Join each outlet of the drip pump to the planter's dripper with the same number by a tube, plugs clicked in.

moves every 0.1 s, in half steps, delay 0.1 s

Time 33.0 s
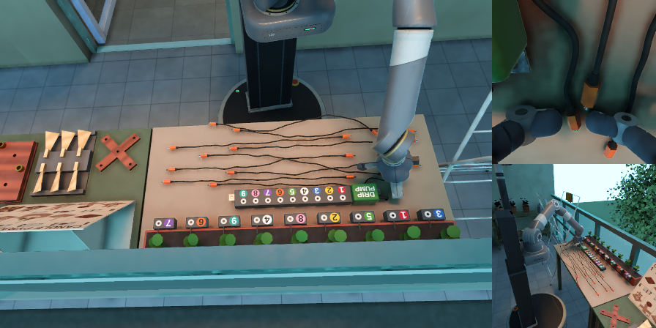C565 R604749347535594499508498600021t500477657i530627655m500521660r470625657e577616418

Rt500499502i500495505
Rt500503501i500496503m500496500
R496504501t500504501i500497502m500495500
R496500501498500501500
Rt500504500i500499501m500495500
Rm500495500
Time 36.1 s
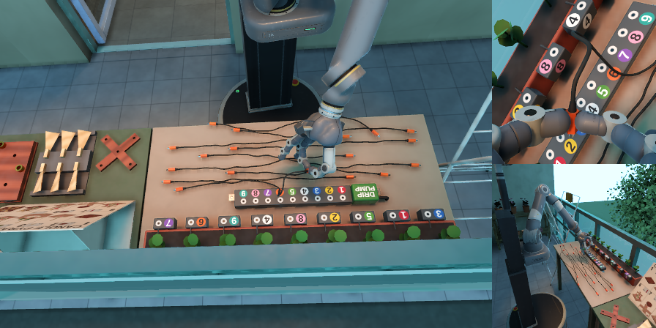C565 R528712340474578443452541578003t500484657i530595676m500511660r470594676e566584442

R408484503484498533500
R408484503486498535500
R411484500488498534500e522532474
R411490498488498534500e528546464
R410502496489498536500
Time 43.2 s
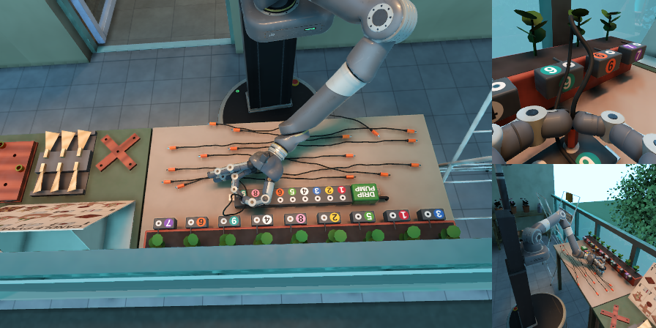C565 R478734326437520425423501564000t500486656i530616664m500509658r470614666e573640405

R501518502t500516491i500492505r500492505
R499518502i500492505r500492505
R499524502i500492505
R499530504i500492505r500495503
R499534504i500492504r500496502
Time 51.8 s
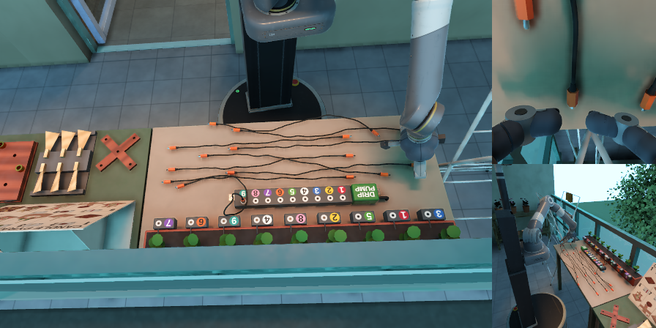C565 R620741359534594498511499599022t500476657i530625657m500521660r470622659e582608431

hold
hold
hold
R500508500
R502518499
R502526499
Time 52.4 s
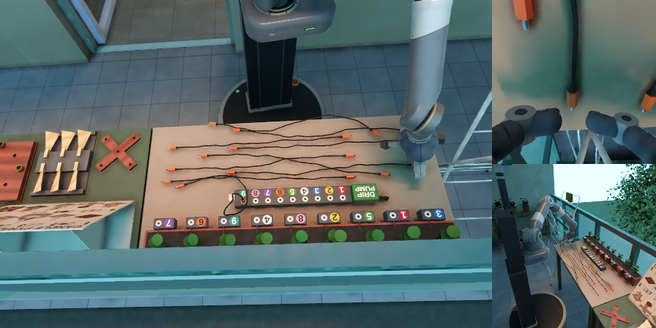C565 R620741359534594498510499599022t500476657i530625657m500521660r470622659e582608431

R500530500
R500528500
R502522499
R500516500
R498512501
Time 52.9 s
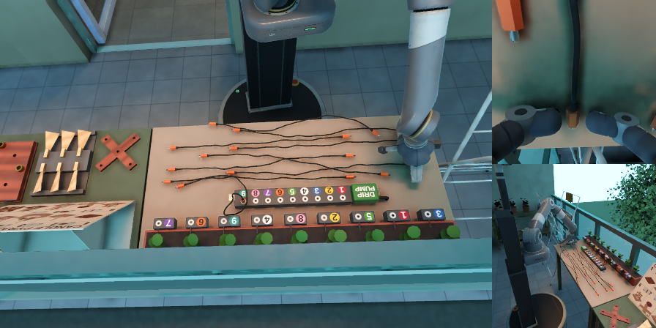C565 R621749359534594498510498599022t500476657i530626655m500521660r470622659e583613428

R499510502
Ri500497502
Rt500500501i500496503
hold
Rt500502501m500498500r500502498
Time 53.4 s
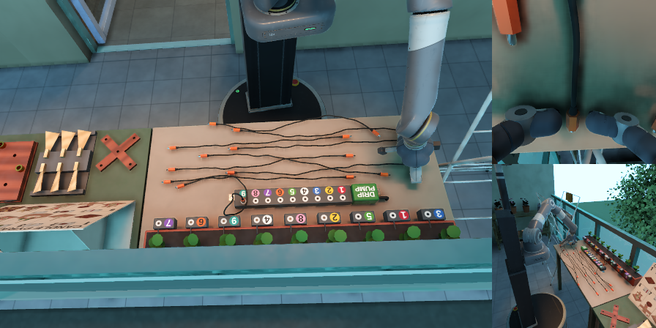C565 R620749359534594499511497599022t500476657i530627654m500521660r470622659e583614427

R500504500t500504501i500497503m500496501
R500500500m500496500
Rt500504500m500495500r500503497
Rt500504500m500495500
Rm500495500
Rt500504500m500495500
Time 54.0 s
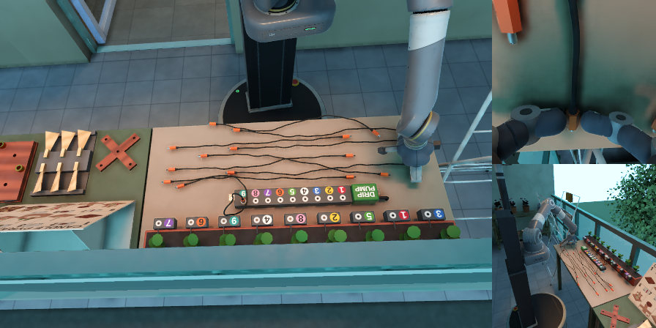C565 R620749359534594499511497599011t500481658i530627654m500516660r470621660e583614428

R500496500t500504500m500495500
R500490500t500499500m500499500
R498482501t500503498i500496504m500493497r500503498
R496474501498498501500t500504497i500495505m500492496r500501499
R485464500497492503500t500505497i500493506m500493496r500499501
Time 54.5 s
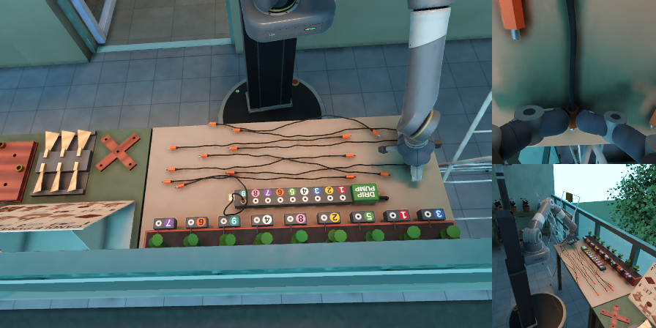C565 R620747359534594498510498599005t500483658i530625657m500511660r470621660e583612429

R470456497495488505500t500506497m500492496r500496503
R451456496492480508500i500495504m500491495r500495504
R438460493489472513500t500507496i500494504m500490494r500495504
R430464493487470514500i500494505m500489494r500494504
R428468492485470514500t500508496i500494504
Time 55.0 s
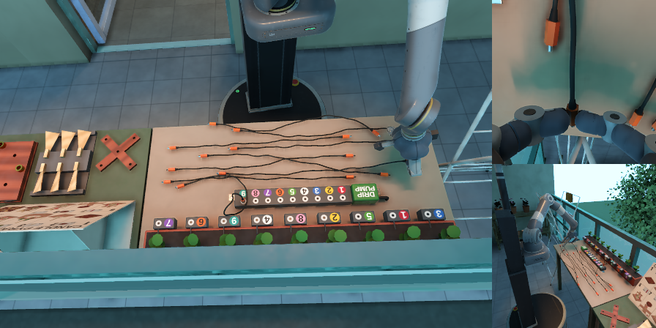C565 R612737358530596497497504600004t500483658i530618663m500511660r470618663e579602432

R423470491485470514500t500508495m500488493r500496503
R424470493483470515500t500509495i500500499m500487493r500496502
R422470493481472515500i500498501m500486492
R420468494479474516500t500510494m500485491r500497502
R417468492479476516500
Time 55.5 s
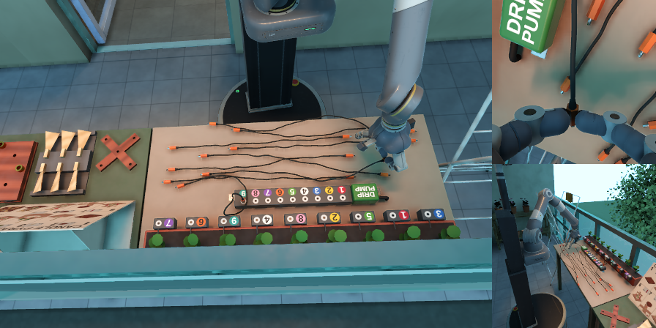C565 R589727356518598487464518592004t500484659i530611667m500511661r470609668e571591435

R417468492477476516500i500498502m500484490r500499501
R413470492475478517500
R409470491475482517500t500511493i500497502m500483489r500497501
R406470489474484519500t500512493i500499501m500482489r500497502
R406472489472486520500
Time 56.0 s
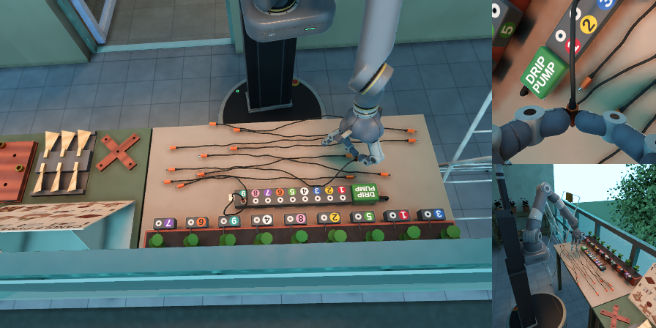C565 R564718353508594468442530575004t500484659i530608670m500511660r470608670e558578440

R408476489474490521500t500513492i500499500m500481488r500498501
R408478487474494521500i500501499m500480487r500498501
R410480486473494522500t500514491i500500499r500497501e431480487
R403480484473498524500i500497502m500479486r500498501e454490489
R409482482474500525500e478500487
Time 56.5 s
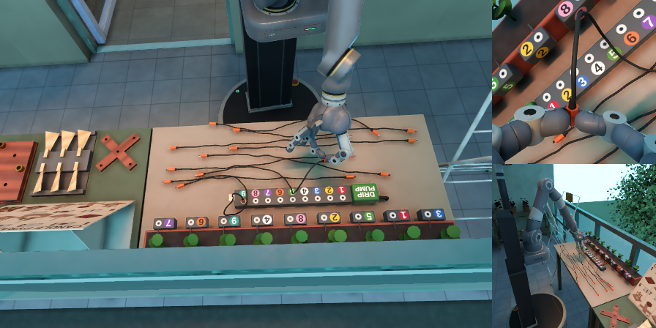C565 R538711349494583445428535560004t500484659i530608670m500511660r470604672e538569439

R410484480474502527500t500515490i500494503m500478485r500498501e498508484
R410484480474506527500i500497501m500477485
R412486479476508529500t500516489i500498501m500476484r500497502
R414492479479510530500i500497501
R418504480479510530500
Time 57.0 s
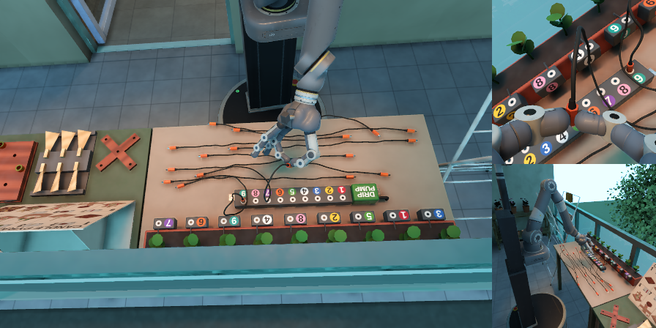C565 R514706344477566429421530554004t500484659i530602673m500511660r470601673e536571433

R424520478479510532500t500518488i500496502m500475483r500497501
R436536475481512532500e553588416
R451552471482514534500t500518487i500498501m500474482r500497501e542604406
R467564469484514533500t500519486i500497501r500498501e534620407
R478570471486512533500e541628421
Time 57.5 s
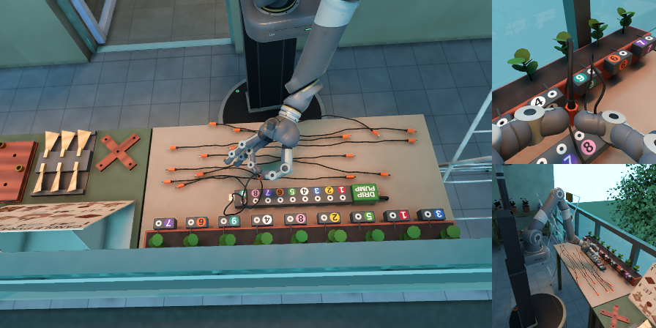C565 R493712336451540422420515558003t500483660i530598675m500510660r470597675e547591414

R487570474490510532500t500521484i500498501m500478486r500498501e551630441
R494560479492508525500t500518488m500480489
R497546482493506514500
R497532488496504507500
R498522492t500519487m500480487
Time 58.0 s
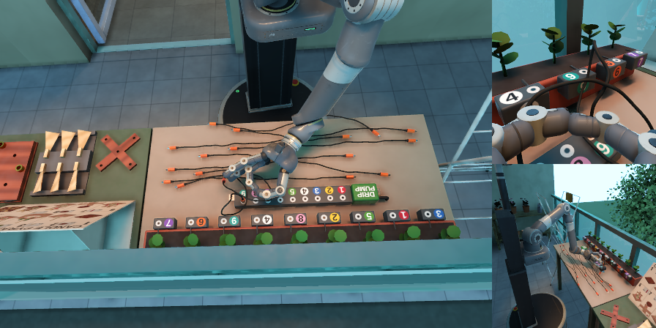C565 R488728329438519424423501564000t500486659i530595676m500503655r470595676e557621399

R500512494t500519487m500479487
R499504498
hold
Rt500519487
hold
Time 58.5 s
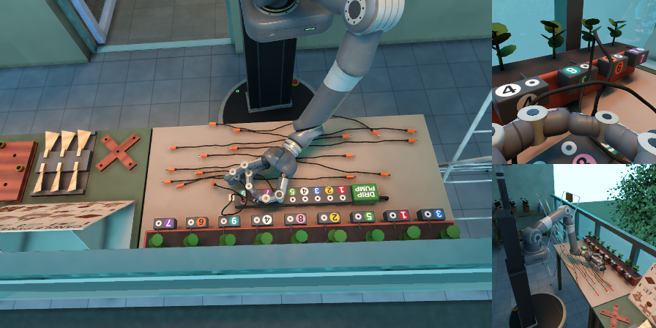C565 R488731328437517425423500564000t500486659i530595676m500503656r470595676e558625398

R501500502t500517488i500502499m500481488r500502499
R502498508t500507494i500513493m500494496r500512494
R505494513t500495497i500523487m500511502r500522487
R509492518t500490499i500527482m500518504r500521487
R503490528i500518487r500516489
R494488539i500509492m500511503r500511491
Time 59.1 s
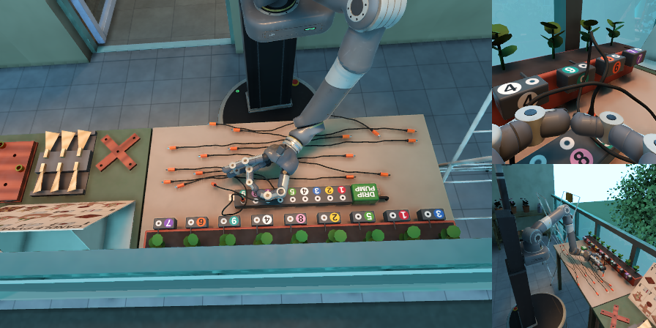C565 R489730331437518425423500564004t500483657i530615665m500511657r470613666e559624399

R481488540503494503500t500497500
R473492530509484510500
R468496521514476513500
R469498514516474514500
R472498511519474516500
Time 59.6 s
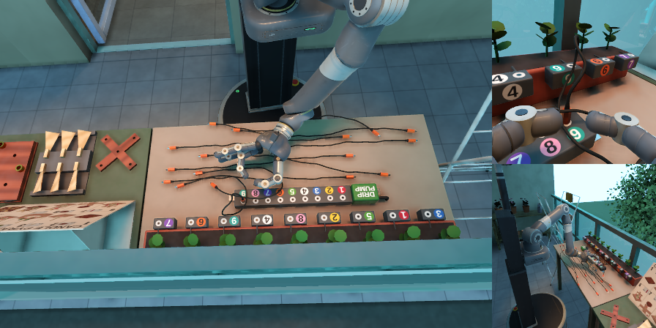C565 R484728340444519419417492555021t500477658i530624657m500521660r470624657e559623400

R473500509521474515500
R471500509520474513500
R471498508521474511500
R471498508523474510500
R471500508523474510500
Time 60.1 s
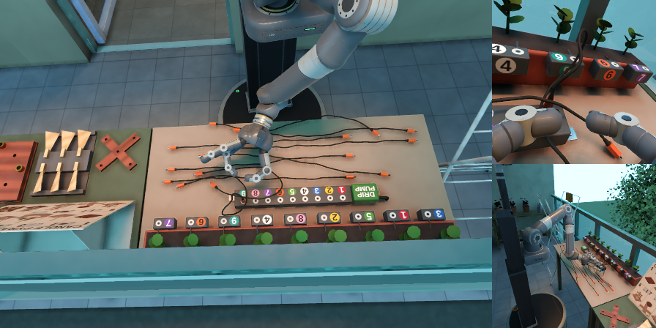C565 R477728342463529412409471529022t500477658i530624657m500522660r470624657e552622396

R470500506525476508500
R470498506526476506500
R471498508528476503500
R469502508528476503500e470480497
R470502506529478501500e477484500
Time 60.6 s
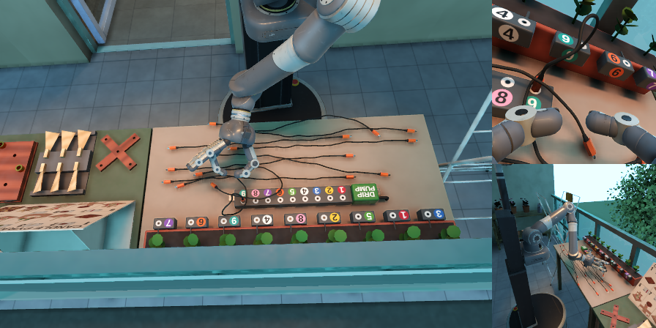C565 R469728344481548414408461498022t500477658i530624657m500522660r470624657e541616394

R472502505530478496500e473482499
R472502503530478494500e466486496
R470504504529478492500e461492494
R472504503529478492500e459496492
R472506503527478491500e458502488
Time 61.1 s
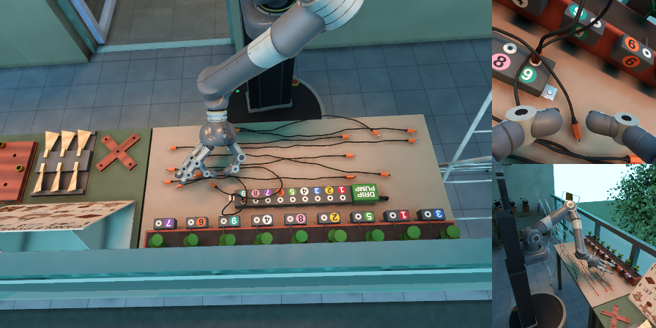C565 R461729345501570428410469469022t500477658i530624657m500522660r470624657e532612393

R473508501526478489500e453510485
R475512498528476487500e450516484
R478514495526476487500
R485518491524480488500
R493520489518484491500
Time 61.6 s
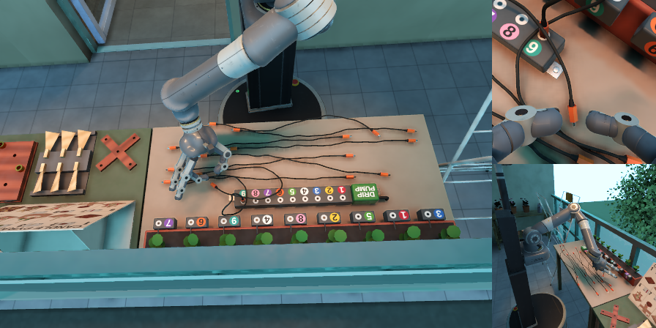C565 R454732346523584451418489444022t500477658i530624657m500522660r470624657e518616389

R497520488509490496500
R500514492
hold
hold
R500500500
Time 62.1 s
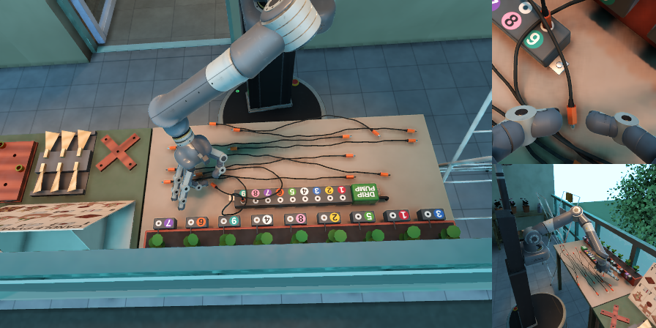C565 R454736344530587460422498437022t500477658i530624657m500522660r470624657e513620387

hold
R502502499505500503500
R501508498511496510500
R502514493516494514500
R502520493522494519500
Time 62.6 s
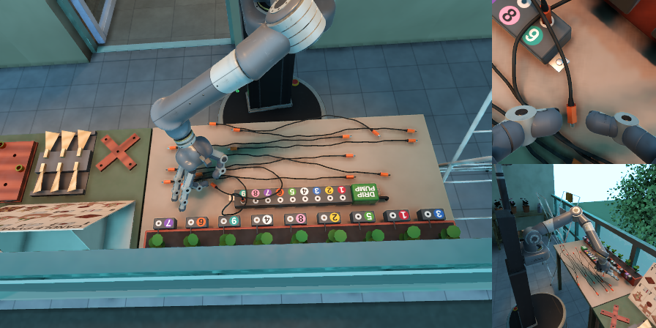C565 R454738343527590466424498436022t500477658i530624657m500522660r470624657e515621386

R503520495523492523500e561542495
R505520495523492523500e559548495
R504520493522492521500
R501518498519494518500
R500516500519496516500e501484504
